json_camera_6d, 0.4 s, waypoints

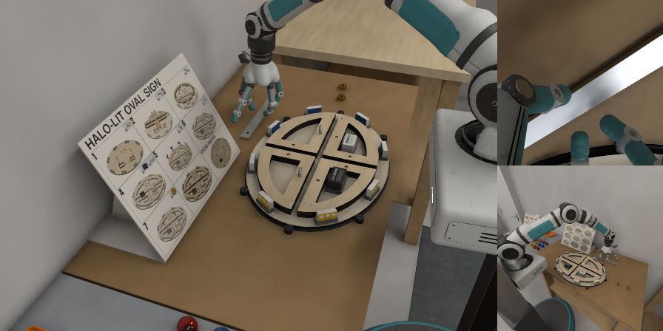R 36 -170 1473, 1 80 60, 93 22 -30, 38, tips 0 -27 147, 112 -36 129, 16 22 147, -16 22 147, -112 -36 129. Base. Camera 786, -1 -80 -60
{"arm": {"position": [0.036, -0.170, 1.473], "rotation": [0.373, -0.557, 0.742, 0.928, 0.216, -0.304], "gripper": 0.038, "thumb": [0.000, -0.027, 0.147], "index": [0.112, -0.036, 0.129], "middle": [0.016, 0.022, 0.147], "ring": [-0.016, 0.022, 0.147], "little": [-0.112, -0.036, 0.129]}, "base": [0.000, 0.000, 0.000]}

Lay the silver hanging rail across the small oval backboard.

{"arm": {"position": [0.037, -0.146, 1.487], "rotation": [0.369, -0.562, 0.740, 0.929, 0.220, -0.297], "gripper": 0.038, "thumb": [0.000, -0.026, 0.147], "index": [0.113, -0.036, 0.129], "middle": [0.016, 0.023, 0.147], "ring": [-0.016, 0.023, 0.147], "little": [-0.112, -0.036, 0.129]}, "base": [0.000, 0.000, 0.000]}
